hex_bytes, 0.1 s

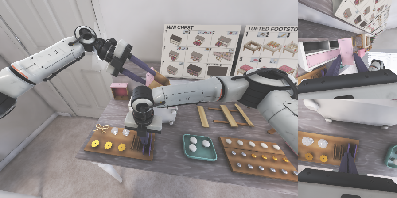R -19 448 211, 0 100 1, 99 0 -14, 3. L 0 224 388, 82 57 -1, 57 -82 0, 49. Base. Head 0 42. Camera 489, 0 67 74, 100 0 0

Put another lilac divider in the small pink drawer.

8027FF74D800800800FEF800800800800800800B16800800800800800
